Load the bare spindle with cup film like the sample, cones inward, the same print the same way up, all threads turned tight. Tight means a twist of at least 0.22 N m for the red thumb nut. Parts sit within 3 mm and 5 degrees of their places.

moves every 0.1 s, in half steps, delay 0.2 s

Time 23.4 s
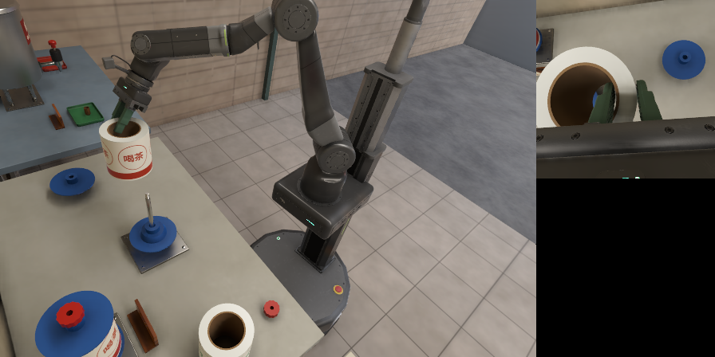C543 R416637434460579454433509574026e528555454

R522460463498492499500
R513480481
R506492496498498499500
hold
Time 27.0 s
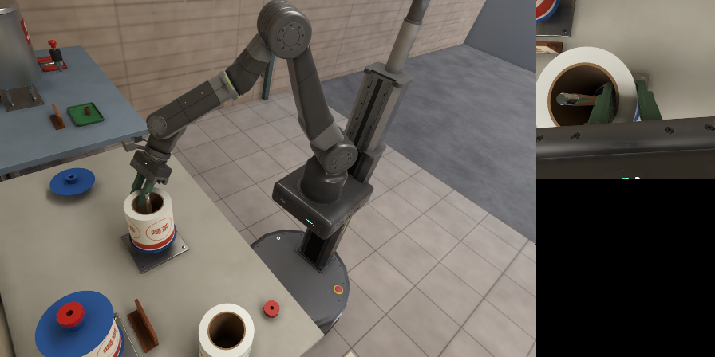C543 R433676406465581453426507567026e518562441

hold
hold
hold
hold
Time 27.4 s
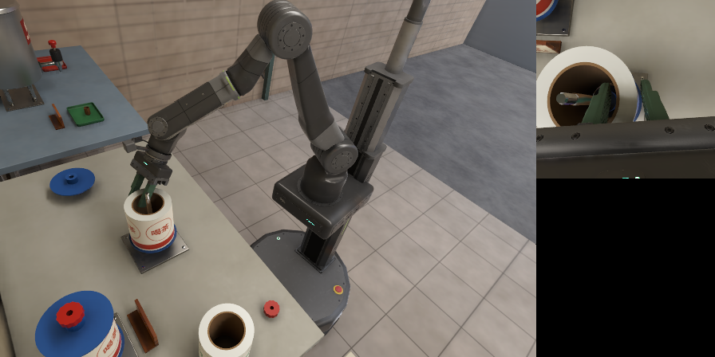C543 R433676406465582454426507567036e518562440

hold
R504500501
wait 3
R508482507
R513458516
R521436525
R521428529500502500503
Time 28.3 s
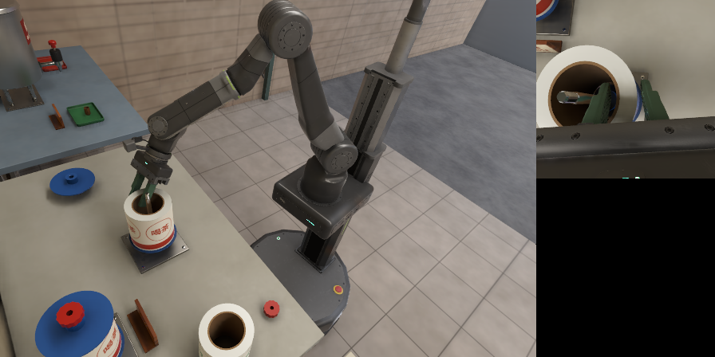C543 R434674407466582454426507567036e522559442

R508430535499504502500
R489444543499504504507
R457484546498508506500
R432522545497510508505
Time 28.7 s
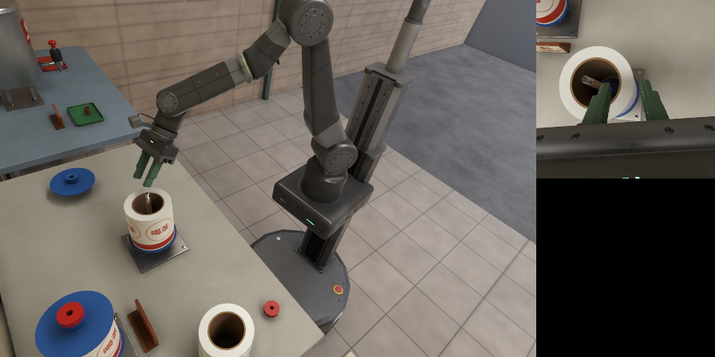C543 R436660413464581454427507568039e530554446

R418542542497512509500
R418544544497514509505
R420542543497514509500
R420542543497514509505
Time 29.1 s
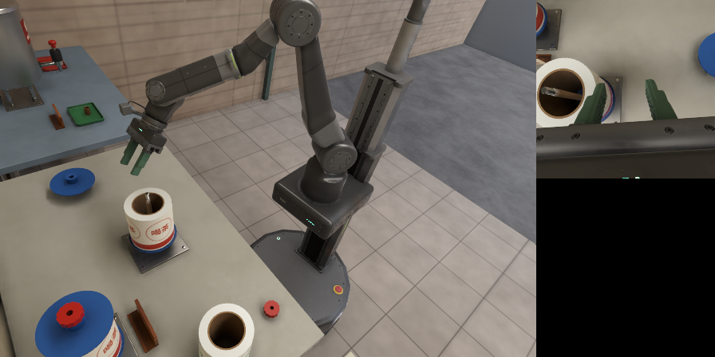C543 R423662423457578455432505573048e522558449

R419542545497514509500
R420542543497512509504
R420540543497512509500
R421540546497514509505
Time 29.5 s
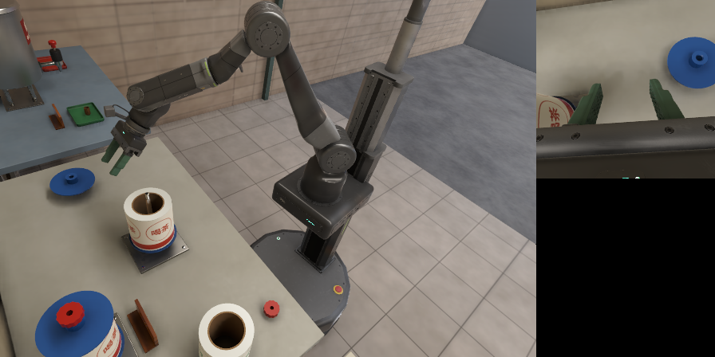C543 R405671432448574458440503580058e508568452

R421540546497514509500
R422540544497514509504
R423538542497512509500
R428536539498512510500
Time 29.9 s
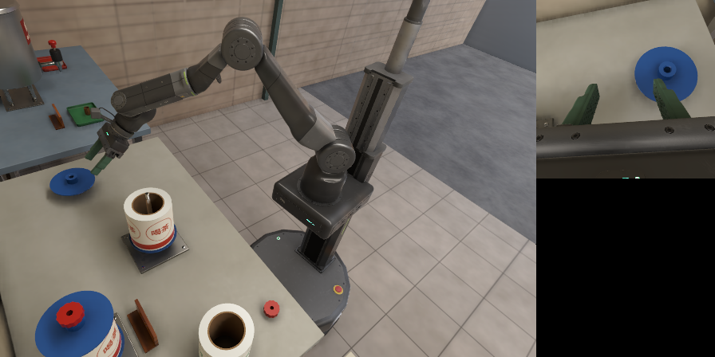C543 R385681443439569462448502586071e492583456

R446528531499510508500
R465518521498506506500
R483508513499504504500
R496504505499502502503
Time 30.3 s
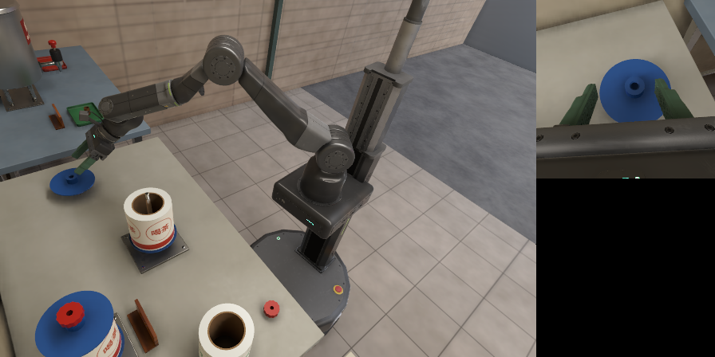C543 R371688450433565465454500589071e485592459

R503498499
hold
hold
hold
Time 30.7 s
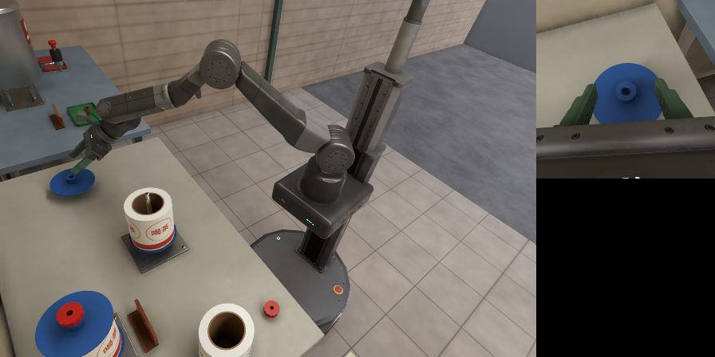C543 R369689452431564466456500590071e483595460

hold
hold
R494518493500500500494
R484536490500500500488
R480552486
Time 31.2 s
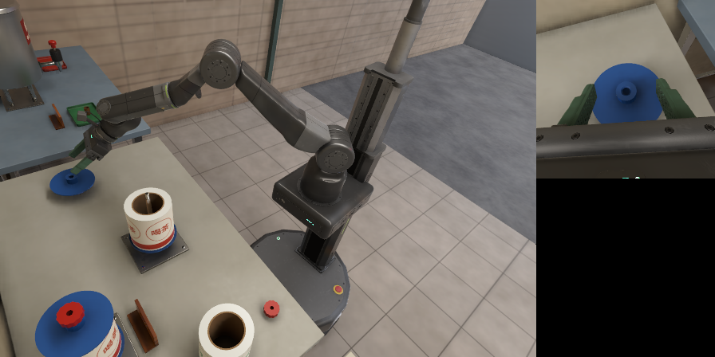C543 R369689452431564466456500590074e483595459

R480554486
R485548488
R490534492
R497516497
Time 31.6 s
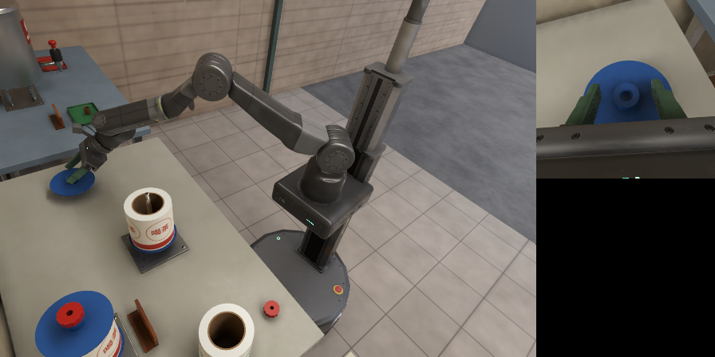C543 R363701448431564466456501590062e477606458

hold
hold
R502500501500500500460
R502500501500500500460
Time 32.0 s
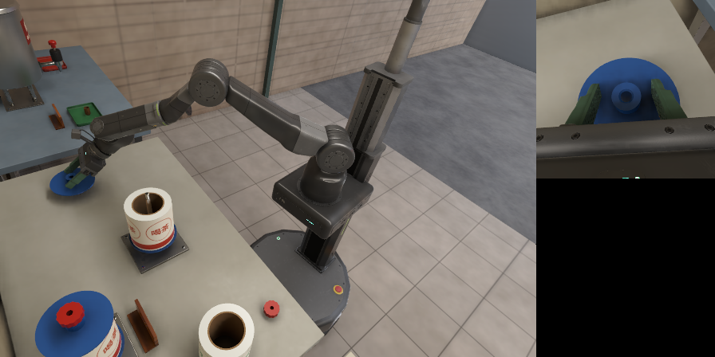C543 R363703448431564466456500590062e476608457

R502500501500500500460
R504500500500500500460
R504500500500500500467
hold
R502500501
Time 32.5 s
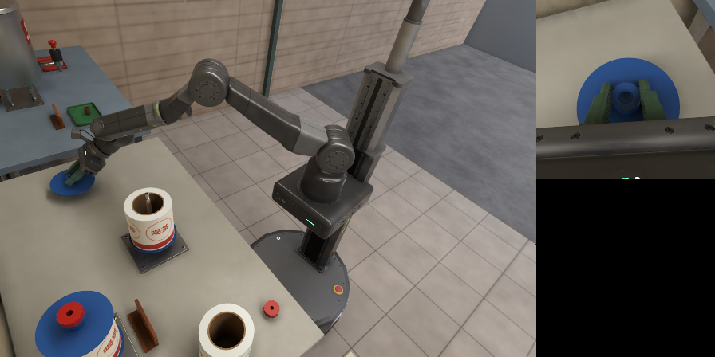C543 R363703448431564466456501590033e476608457

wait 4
R504476500
R508452496
R521428489502496501500
R537420480502492501500
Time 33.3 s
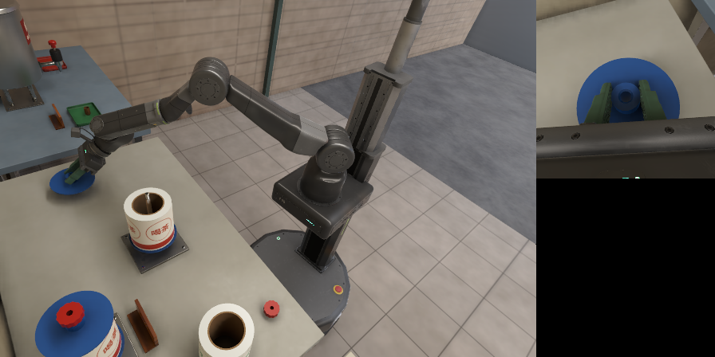C543 R363700448431564466456501590032e477607457

R555418471500490500500
R569428464498488499500
R574432461500486500500
R575434459500484500500
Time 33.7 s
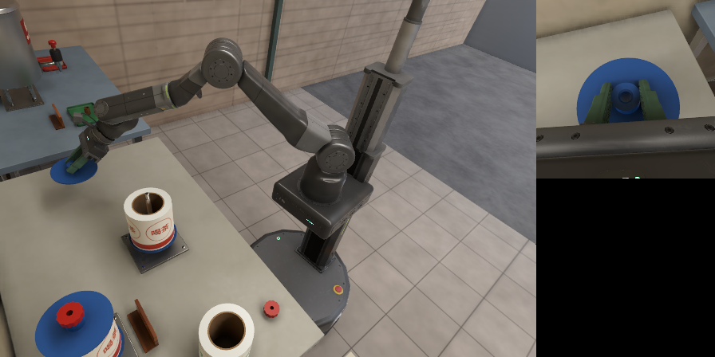C543 R372684443433564462451500587032e485592456

R575434457500484500500
R575434457498484499500
R575434459500486500500
R574434461500486500500
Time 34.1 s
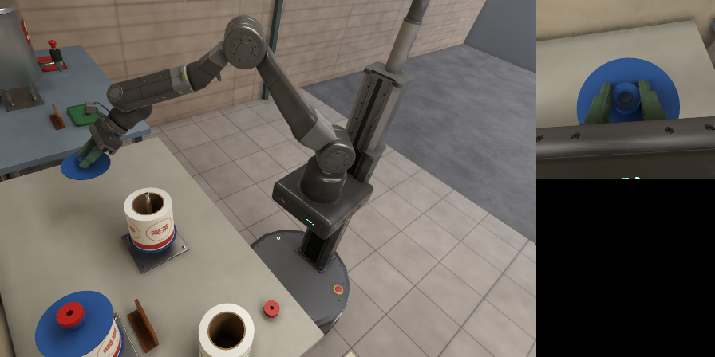C543 R388669434438564455442500581032e497577454

R575432459500484500500
R575434459500484500500
R574436461500486500500
R569440464498486499500
